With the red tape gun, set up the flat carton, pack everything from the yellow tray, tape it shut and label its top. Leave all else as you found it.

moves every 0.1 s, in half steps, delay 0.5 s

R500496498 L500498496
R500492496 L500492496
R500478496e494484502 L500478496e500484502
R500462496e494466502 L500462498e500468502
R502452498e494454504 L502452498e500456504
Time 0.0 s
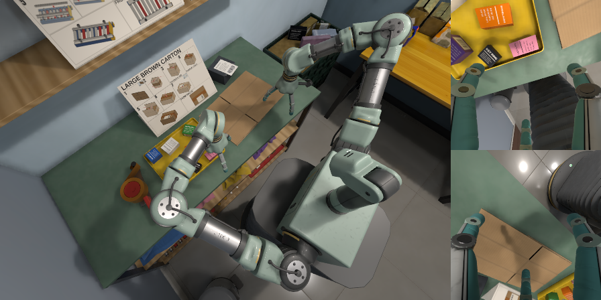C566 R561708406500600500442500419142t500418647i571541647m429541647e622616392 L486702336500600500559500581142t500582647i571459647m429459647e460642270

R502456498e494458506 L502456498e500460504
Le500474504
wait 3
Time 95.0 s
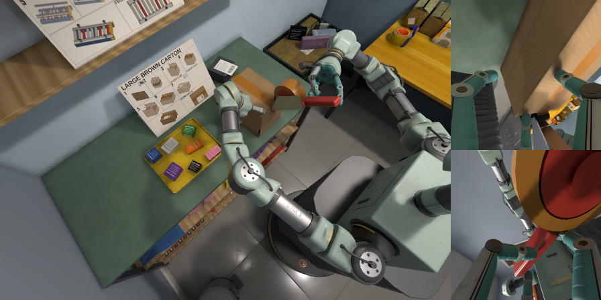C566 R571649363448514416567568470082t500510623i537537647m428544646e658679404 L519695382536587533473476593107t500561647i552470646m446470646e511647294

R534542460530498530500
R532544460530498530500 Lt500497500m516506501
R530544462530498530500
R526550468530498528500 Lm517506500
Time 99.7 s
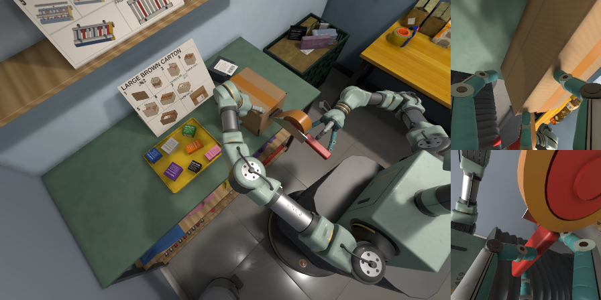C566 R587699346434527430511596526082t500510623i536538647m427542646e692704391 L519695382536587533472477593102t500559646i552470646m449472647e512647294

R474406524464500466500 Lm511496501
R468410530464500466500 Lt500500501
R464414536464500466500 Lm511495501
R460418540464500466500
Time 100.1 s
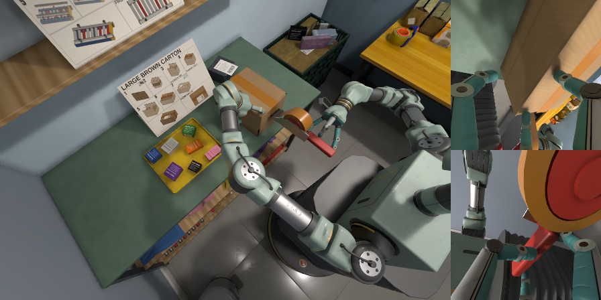C566 R587691346437526427521596516082t500510623i536538647m427542646e690701393 L519695383536587533472477593102t500559646i552470646m449472647e512647294

R454422544464500466500
R450426550464500466500 Lt500501500m510494500
R446432554464500466500
R442436558464500466500
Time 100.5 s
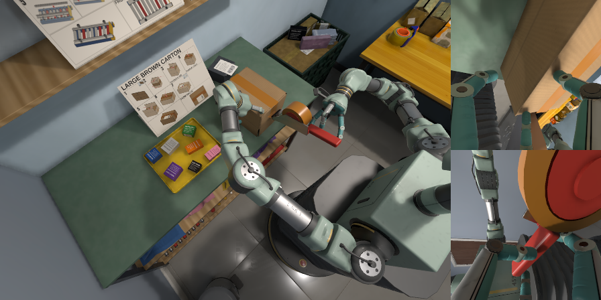C566 R583678350441523422540592497082t500510623i536538647m427542646e682696397 L519695383536587533472477593102t500559647i552470646m449472647e512647294

R438444560464500466500 Lm510493500
R438452562466502470500
R440460560470502472500 Lt500501499
R442466558472502474500 Lt500502499
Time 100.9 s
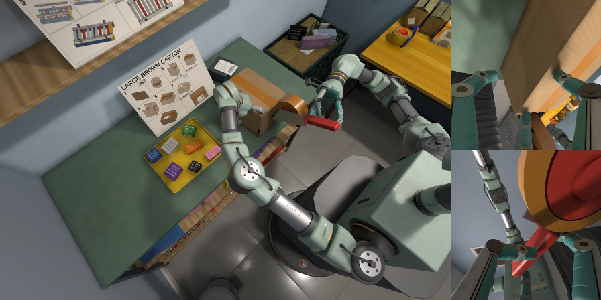C566 R577666357445517418556580479082t500510623i536538647m427542646e671691401 L519695383536587533472476593102t500559647i552470646m449471647e511647294

R446474552476500478500 Lm509493501
R460480538484500484500
Lm510493501
Lm510492501
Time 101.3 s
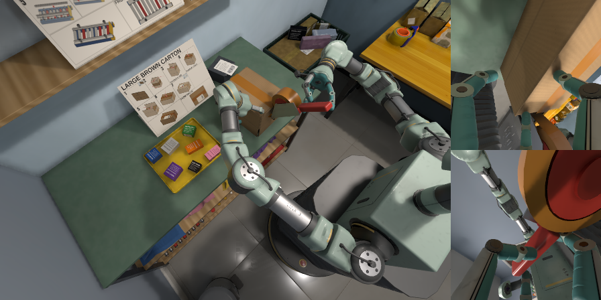C566 R568658367448510415569563465082t500510623i536538647m427542646e659686403 L519695383536587533472476593103t500559647i552470646m449471646e511647293

R496496502502502502500 Lt500499501
hold
R500498498
R502496496
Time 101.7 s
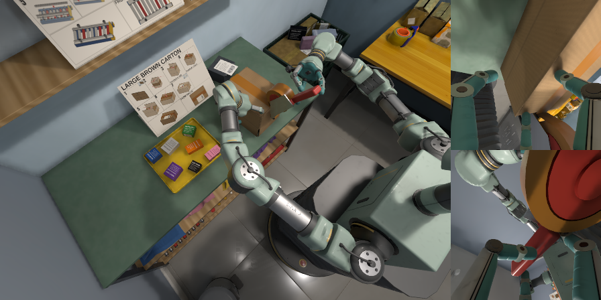C566 R560654375449506414577549458082t500510623i536539646m426540646e650682403 L519695383536587533471477593105t500561646i552470646m448471646e512647294

R510488486 L504506498
R520476476 L504498496t500499500m509491501
R528454468 L502486494
R532434464502500502500 L498472492t500499500
R532404468500500500500 L492456486m507495500
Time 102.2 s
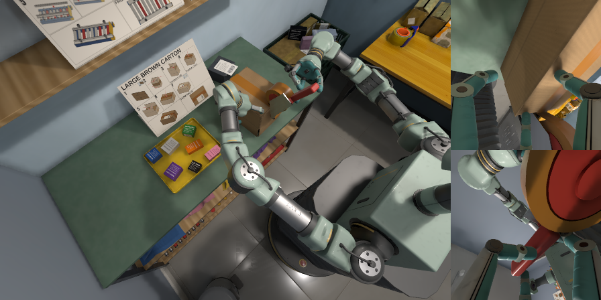C566 R559654375449505414577547457082t500510624i536539646m426540646e648681403 L519695383536587533471477593104t500561647i552470646m448471647e512647294

R532384478500498498500 L488440480m506496499
R546384498514492492500 L484432472m496505499
R566404518532484488500 L482436468504502502500m493506499
R590440540552474484500 L484454460522510500500m492506500
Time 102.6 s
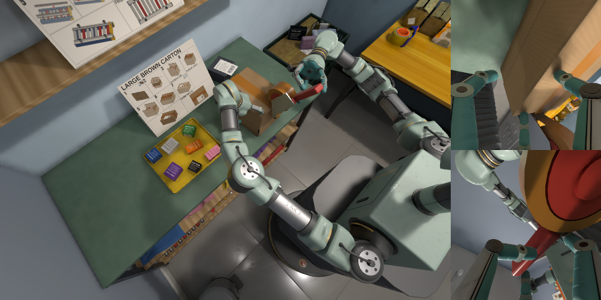C566 R562650373449505414577548457082t500510623i536538647m427541646e650681403 L518694383536588532472477593104t500560647i552470646m451465647e512646294

R608474556564466482500 L488476454542522500500m495504500
R606506566570464480500 L492498446560530498500
R592530568570462480500 L496514442570536498500m498502500
R568560568568464480500 L498522440576538498500
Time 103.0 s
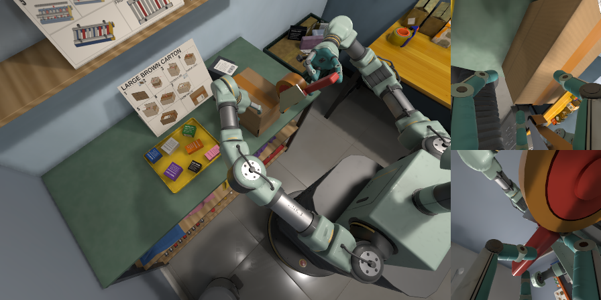C566 R567635371451509413579547460082t500510623i536538647m427541646e651673404 L516686380534588532472477593102t500560647i552470646m455464647e512641292

R544588570566464480500 L500528440578538500500t500501500
R526614572566466480500e484414472 L500530440578538500500
R514632574566466480500e474430474 L500532442578538498500
R508644574568464480500e468454480 L498532442578538498500
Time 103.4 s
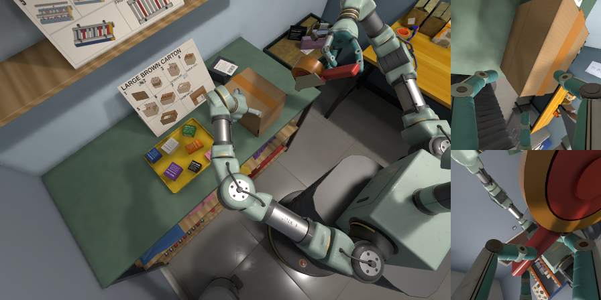C566 R583633380467541415587548489082t500510623i536538647m427541646e653652404 L514682375538580546482458589103t500560647i552470646m449470647e504642280

R506648574568464480500 L498534444580538498500
R506648574568464482500 L498534444580538498500
R504648574568464482500 L498532448578538500500
R504648574568466482500 L500524460560528500500
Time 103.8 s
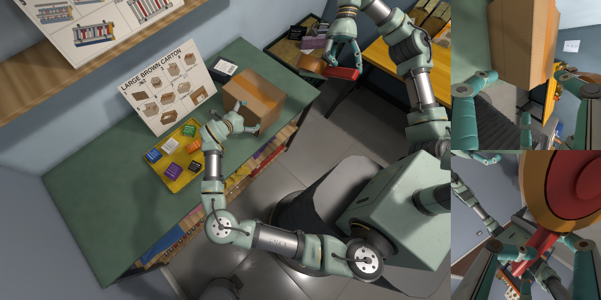C566 R590647391487570430591537520082t500510624i536538647m427542646e654636401 L515686366550557565499426567104t500560647i552470646m448470647e495660260

R502650572568466482500 L502512476
R502650572568466484500
R502644568566466484500
R500608550550474490500
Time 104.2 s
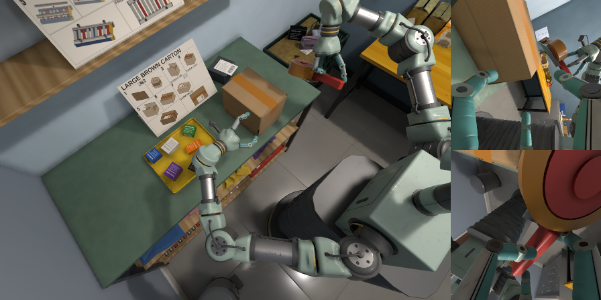C566 R591671403507590457587516546081t500510624i536538647m427542646e650631398 L515691358565529571508405531104t500560647i552470646m448470647e494680249

R500562528532484494500
R498522510516492500500
hold
hold
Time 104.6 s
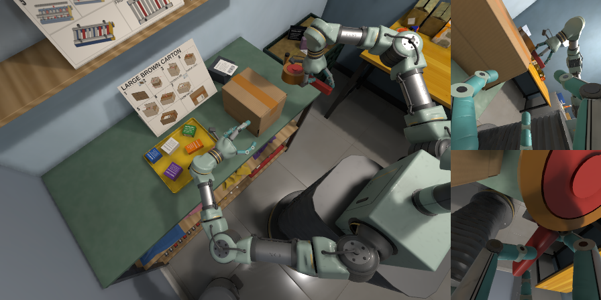C566 R592695416522597492578488562081t500510624i536537647m427543646e647638400 L515693355571514569510401510104t500560647i552470646m448470647e496690247

hold
hold
hold
R502494500
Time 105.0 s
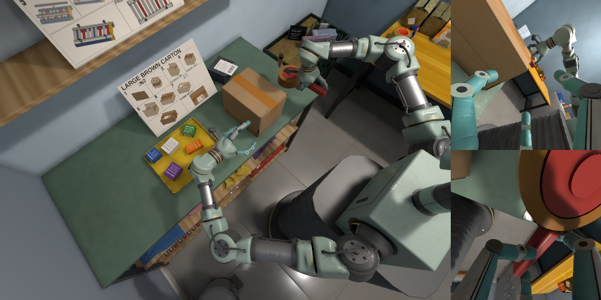C566 R592706422526596511571474566081t500510624i537537647m427543646e646643401 L515693355571514569510401510104t500560647i552470646m448470647e496690247

R504494502
hold
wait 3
B502499500
B510497500
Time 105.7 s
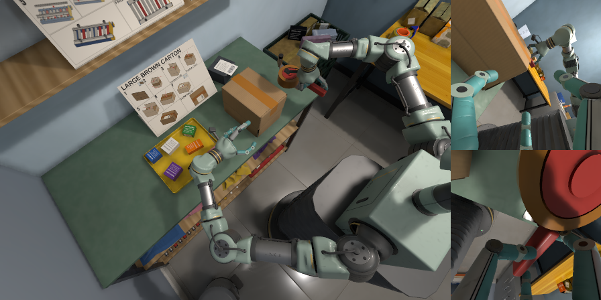C566 R592706422526596511570474566081t500510624i537537647m427543646e646643401 L515693355571514569510401510104t500560647i552470646m448470647e496690247

B521493500
B532489499
B540485499
B545484499
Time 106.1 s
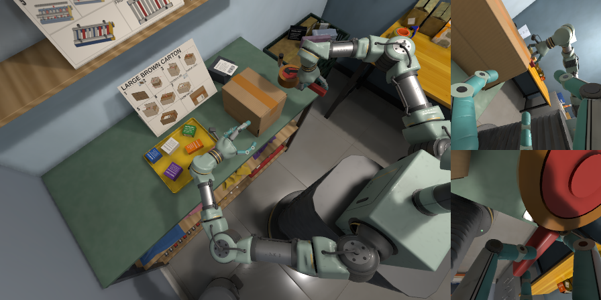C566 R592706422526596511570474566081t500510624i537537647m427543646e646643401 L515693355571514569510401510104t500560647i552470646m448470647e496690247

B545484500
B541486499
B533489500
B522492500
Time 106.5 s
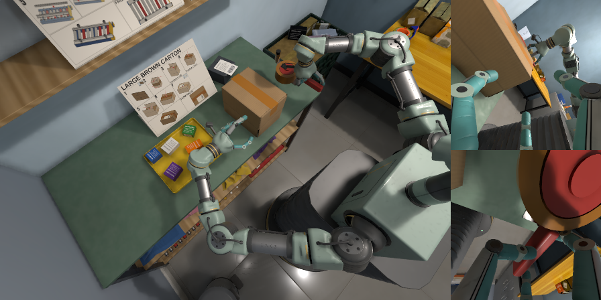C566 R588706431526596511571473566081t500510624i537537647m428543646e642643408 L511693363572514569510401509104t500560647i552470646m448470647e493690255

R502490490504500502500 B510496500
L504494490
L504494492502500500500
hold
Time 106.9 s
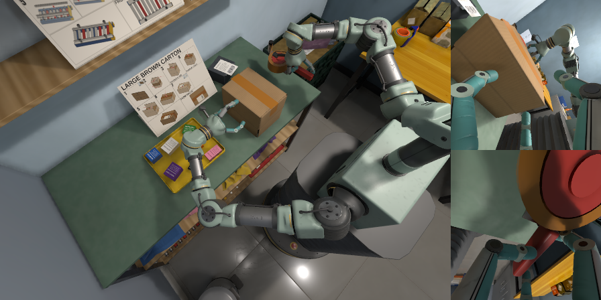C566 R581707449526596511571474566081t500510624i537537647m427543646e636643426 L503694382572514568510401510104t500560647i552470646m448470647e486690272

hold
R498500504
hold
hold
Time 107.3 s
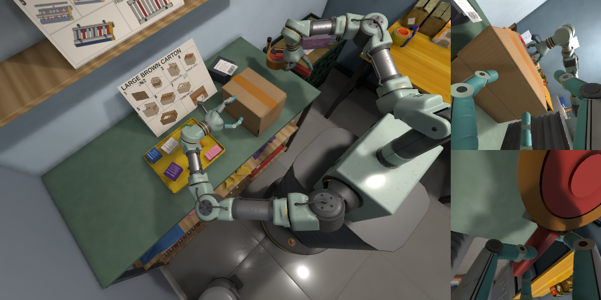C566 R580706452526596511571474565081t500510624i537537647m428543646e634643432 L502693385572514568510401510104t500560647i552470646m448470647e483690277

hold
hold
hold
hold
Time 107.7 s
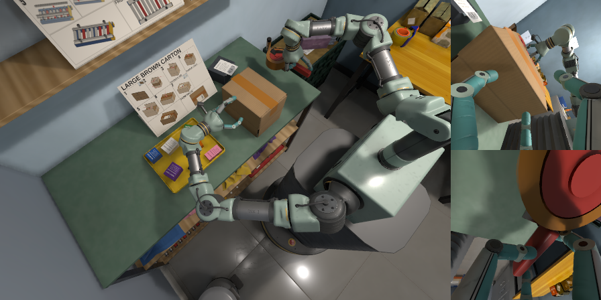C566 R579707453526596511571473566081t500510624i537537647m428543646e633643431 L502693385572514568510401509104t500560647i552470646m448470647e483690278

hold
hold
R500528496
R498562496
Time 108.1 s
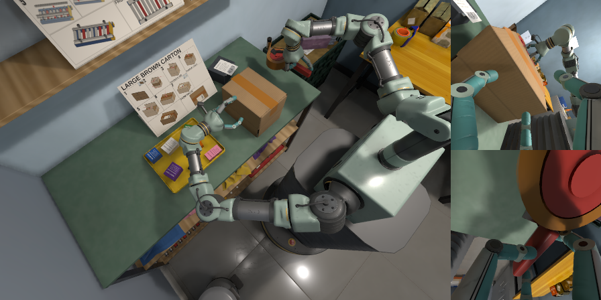C566 R579706452526596511571473565081t500510624i537537647m428543646e634643432 L502693385572514568510401509104t500560647i552470646m448470647e483690278

R498594496
R496600498
R498574498
hold
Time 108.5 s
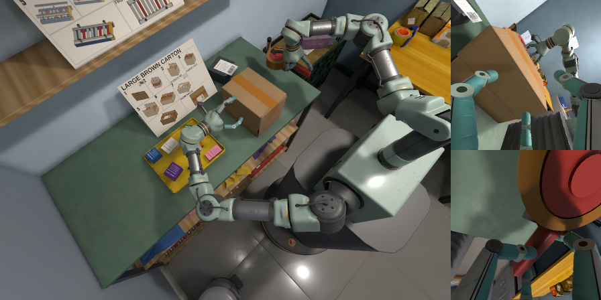C566 R579706453526596511571473566081t500510624i537537647m428543646e633643431 L502693385572514568510401509104t500560647i552470646m448470647e483690278

R500512496502500504500
R502500496
hold
hold
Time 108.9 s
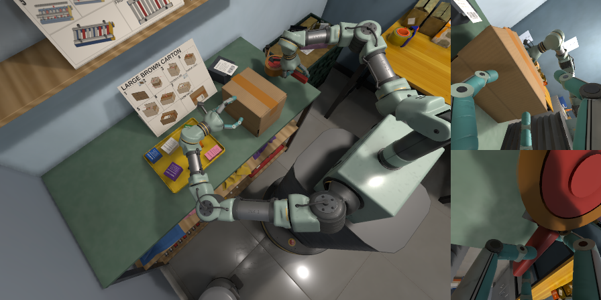C566 R579720452526596511571473565081t500510624i537537647m427543646e632650433 L502693385572514568510401509104t500560647i552470646m448470647e483690278

R500512498502502504500
R498528498
R498540498500504506500
R498540498
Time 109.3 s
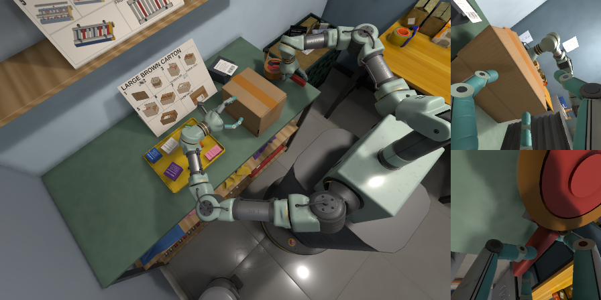C566 R578724452525596511571474566081t500510624i537537647m428543646e632654433 L502693385572514568510401509104t500560647i552470646m448470647e483690278

R498534498
R500524498
R500514496
hold
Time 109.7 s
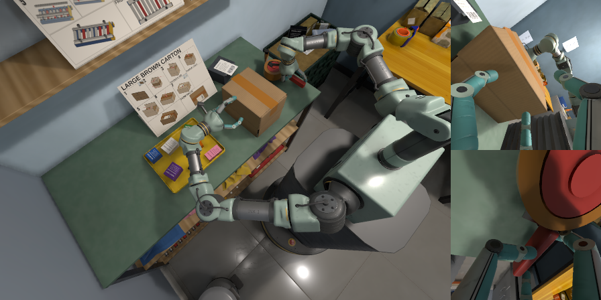C566 R578727452525596511571474565081t500510624i537537647m428543646e632655433 L502693385572514568510401509104t500560647i552470646m448470647e483690278

hold
R502496498
hold
hold
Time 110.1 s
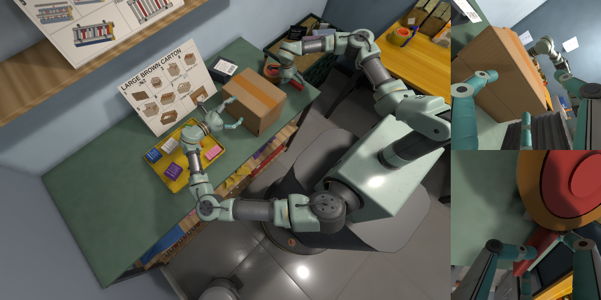C566 R578733452524597510573476564081t500510624i537537647m427543646e632659433 L502693385572514568510401509104t500560647i552470646m448470647e483690278

Rt500491503i511506500m496502498
Rt500482509i520504499m494503497
Rt500480512i525500498m492503496
R502500498500500500500t500476514i516498498m496502498
Rt500473512i500494499m501499500
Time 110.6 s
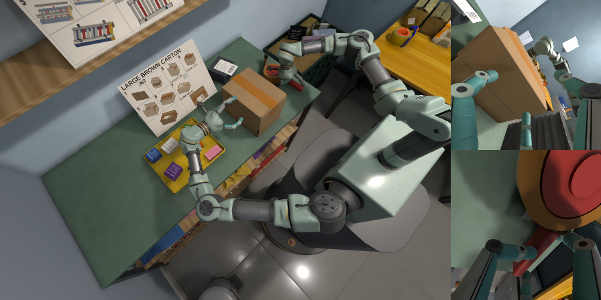C566 R578733452523597510573476564081t500510624i537537647m428543646e632660434 L502693385572514568510401509104t500560647i552470646m448470647e483690278

Rt500481508i490491500
Rt500491504
Ri494494500m501499501
hold
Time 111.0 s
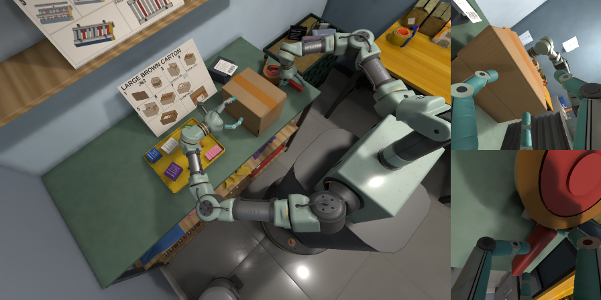C566 R578733452523597510573476564091t500495632i553539647m423545643e632660434 L502693385572514568510401509104t500560647i552470646m448470647e483690278

hold
hold
R502474498
R502448498
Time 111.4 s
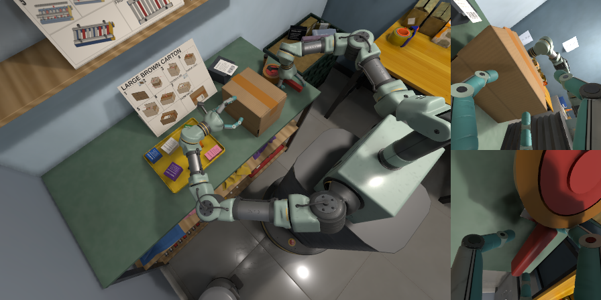C566 R578733452523597510573476564102t500471644i551531646m424544644e632660434 L502693385572514568510401509104t500560647i552470646m448470647e483690278

R502426498
R502416498
R502416498
R502420498t500498501
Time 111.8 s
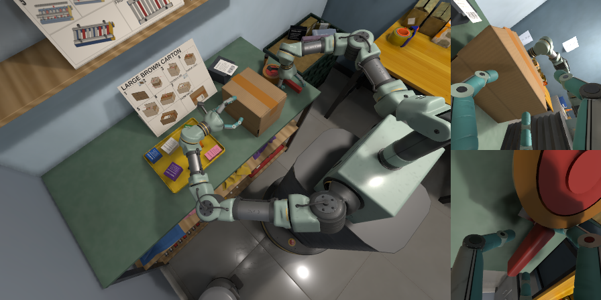C566 R578733452523597510573476564100t500471644i549530646m424544644e632660434 L502693385572514568510401509104t500560647i552470646m448470647e483690278

R502440498t500497502
hold
hold
Rt500499501
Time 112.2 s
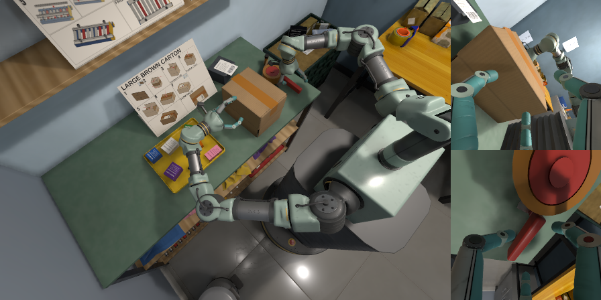C566 R578723452523597510573476564099t500471644i548528646m424544644e633655433 L502693385572514568510401509104t500560647i552470646m448470647e483690278

hold
hold
R488492490484500520500t500492500i492495500m512493502 L504526502t500491500i492504500m507504500
R476490480466502540500i489493500m515491502 L504554504t500488500i489506500m510505500
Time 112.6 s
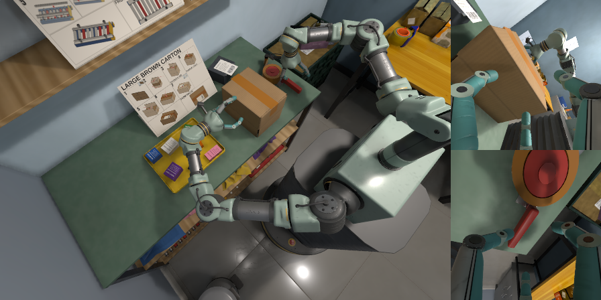C566 R578715452523597510573476564100t500469646i548528646m424544644e633648433 L502693385572514568510401509104t500560647i552470646m448470647e483690278

R466488472450502558500i489494500e558560516 L504580508t500489500i489506500m510506500
R462488468444502566500i496497500m511494500e566574514 L504584508t500494500i489506500m510506500
R460486468442502570500i496498500m510494500 L506564506t500497500i496503500m509505500
R458486468442502572500i497498500m511494500 L504538502t500496500i496503500m504502500
R458486468442502572500m511494500 Lt500496500i496502500m504502500
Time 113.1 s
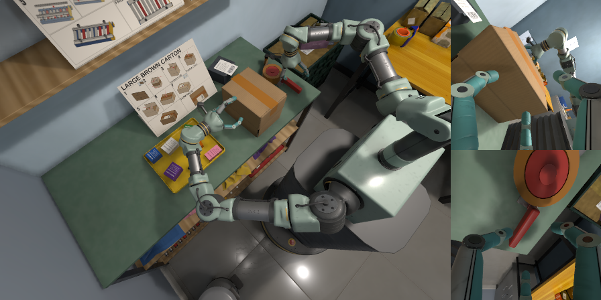C566 R577714451520598507573481565096t500464647i545526646m430540646e634648433 L502695385572514568510401509097t500556647i549472646m451472647e483691278

R458488468442502572500m511494500 Lt500495500
R458490466442502570500m511494500 Lt500495500
R456490466442502570500m511494500 Lt500493499i492505499m509505498
R456490466442504570500t500501500i499499500m501500500 Lt500498500i500501500m501500500
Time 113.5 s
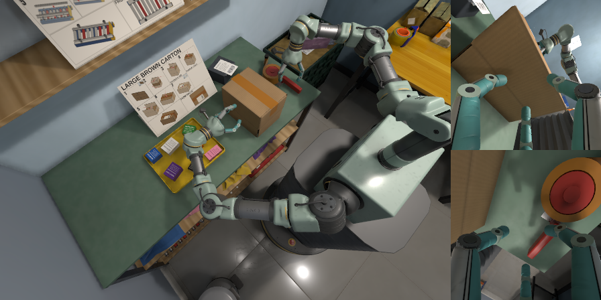C566 R570713446487597478573525564081t500460647i537521646m445531647e643658435 L502707386572513568510401509074t500547647i538478646m462478647e485697280

R456492466442504570500t500507498i491495498m506496499 Li501500500
R456492464442504570500t500501500i499500500m503498500
R458494466446502568500t500498500m504497500 Lm498499500
R468496474460502550500t500496501i504503501m503498500
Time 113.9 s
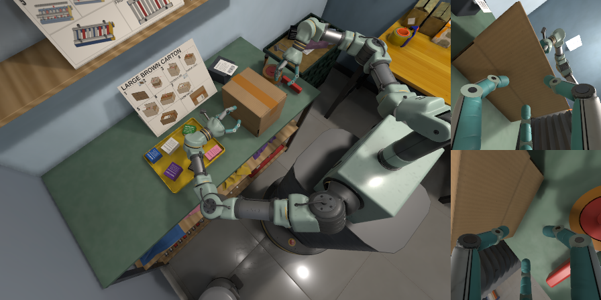C566 R562711440454574451556567549070t500460647i535520646m458524647e651671435 L502708386572514568510401509066t500541647i535480646m465480647e486698280

R482496484476502530500m502499500
R492496492
Ri501500500
hold
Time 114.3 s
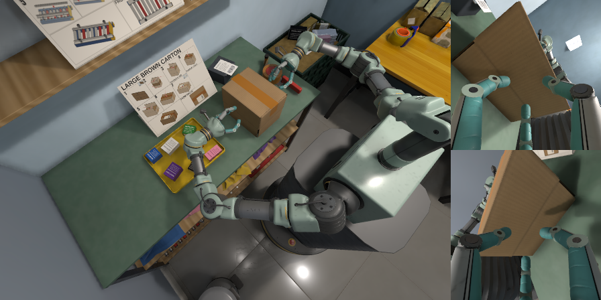C566 R554709434433536435527593524061t500463646i531518646m463521646e652687433 L502708387572514568510401509063t500540647i534481646m466480647e486698280

hold
hold
hold
R500496496
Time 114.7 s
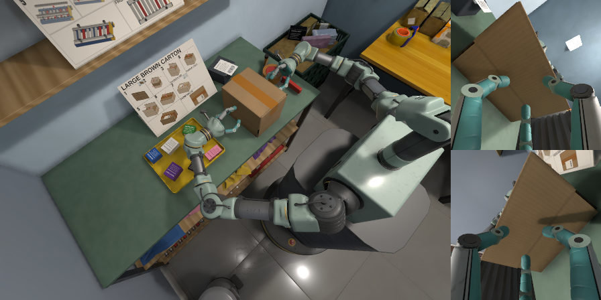C566 R551708432428515432511599510064t500460647i534520646m465520646e650697429 L502708387572514568510401509064t500540647i534480646m466480647e486698280

R500496494
hold
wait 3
R492498488 L512498508
R482498478 L522498518
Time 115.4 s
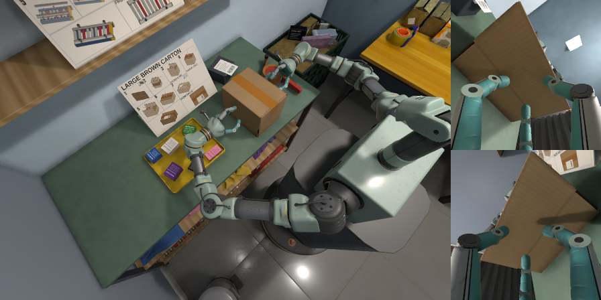C566 R551708432428514432510599510064t500460647i535520646m465520646e650697429 L502708387572514568510401509064t500540647i534480646m466480647e486698280

R472496470 L530498526
R470496468 L532498526
R476496474 L526496522
R482496480 L520496516
R486498482 L518496512
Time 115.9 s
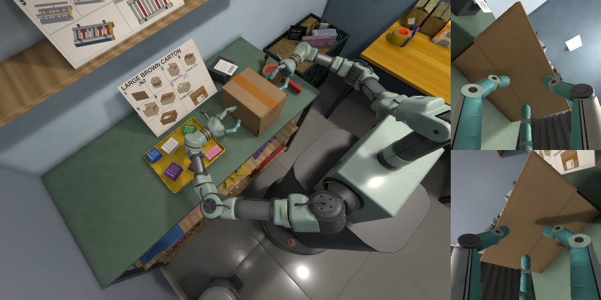C566 R550708431428514432510599510064t500460647i535520646m465520646e650697429 L503708387572514568510401509064t500540647i534480646m466480647e486698280

R486496480498500498500 L520494512496502498500
R488476482482500488500 L520474510486502484500
R490452482464500476500t500496502 L520450508472502466500t500504501
R494436482450500466500t500494503 L522434506462500452500t500506502
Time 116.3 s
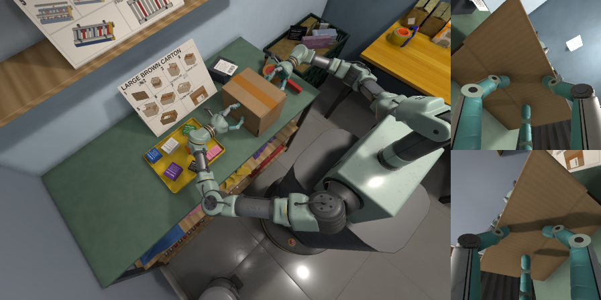C566 R546708428428514432510599510063t500461646i535520646m465520646e648698429 L506708391572513569510401509063t500539646i534480646m466480647e487699283

R498432482442500460500t500491503 L520432502456500444500t500509503
R502440482438502458500t500490503 L520440498454498442500t500510503
R502452484438504458500t500489503 L520452498454498440500t500511503
R502466486438506456500t500490503 L518464498454496440500t500509503e496486496
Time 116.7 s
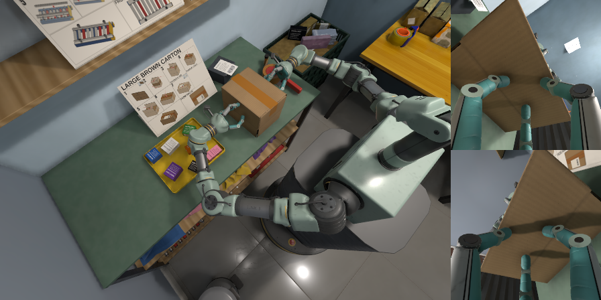C566 R546706427427511432511599504060t500466644i535520646m465520646e648699429 L507706391572511568505401511060t500534645i534480646m466480647e487699284

R502476486438506456500 L518476498454494440500t500507502
R504490486438508456500 L516488496452492442500
R504502486438510456500 L516498494452492442500t500503501
R506514486440512456500t500503499m499502501 L514510494452490442500t500495499i495502500m504503500
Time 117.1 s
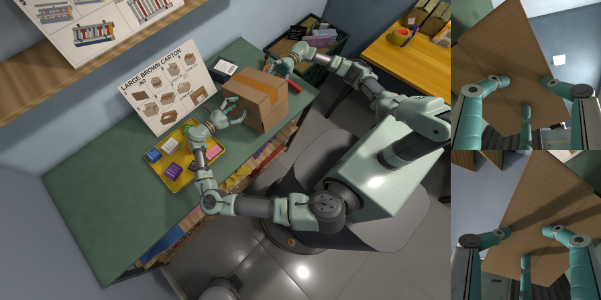C566 R546697426428504431530592474062t500462646i535520646m465520646e648696430 L508697391573504568476408531063t500538646i534480646m466480647e486696284

R504522488440512456500t500505499 L514520496452488442500t500486496i487507497m512507497
R504526488440514454500t500505499m499502502 L514524496452486442500t500478494i477512493m521513493
R504522488440516454500t500503499i500499501 L514524496450484444500t500500499i502497501m496497501
R508518488442516452500 L512522494448484446500t500507502i511492504m488492505
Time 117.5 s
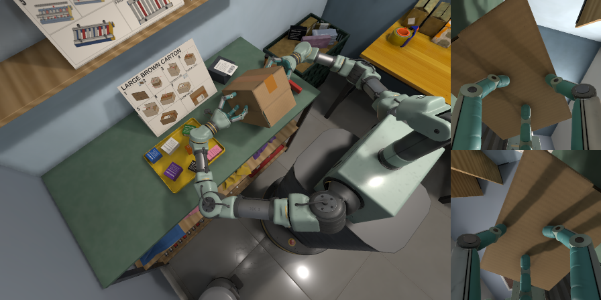C566 R547693426426498433546570446067t500454648i535520646m466519646e652696430 L509694390571498570449430550068t500546648i535481646m466480646e485695281

R508518490442516452500i497500501m500499499 L510520492448484446500i519488506m480487507
R506518490444516450500 L514518494446484448500i518490504m481488505
R504520488444516450500i496500501 L514518496446484448500i515492502m482490503
R502518488446516448500m501502501 L514518498444484450500i514493502m484491502
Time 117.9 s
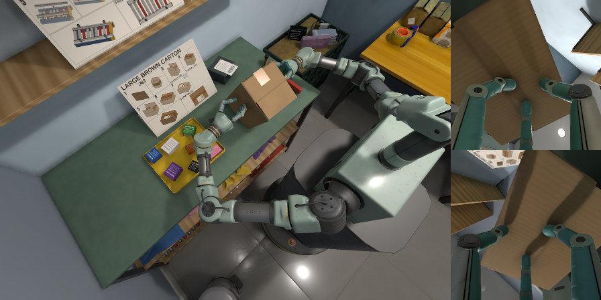C566 R548697425421496439555538425066t500459647i537520646m465521647e657697429 L510696390566496575429463560035t500530644i521489642m480490641e485695276

R502518488446516448500i495501501 L514516498444484450500i512495502m486493502
R502512488448516446500i495502501 L512512500442484452500m488494501
R502508486450516446500i495503500m501504501e506440516 L512508500442484454500m490495501
R500508488450514444500i496504500e500436516 L512508500440486456500i507497501m492496501
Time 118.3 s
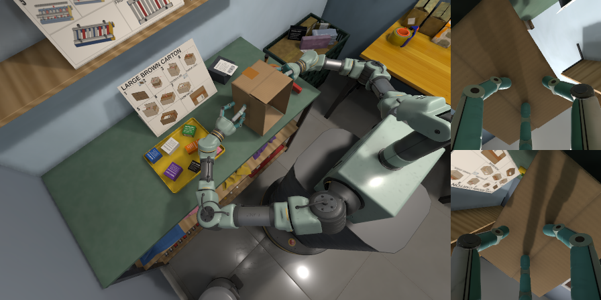C566 R550700425415501447553499415065t500460647i537519646m465518646e664695429 L510700389558501581419501558060t500540647i532480646m469481646e484694271

R500510488452514442500i496505500m501505501 L512512500440486456500i506497501m494497501
R498518490452512440500i497506500m502506501 L512518502438488456500i505497501m496497501
R498526490454512440500 L512526502436488458500i503497501m497497501
R498536492454510440500i498506501m502506502 L510534504436490460500m498497501
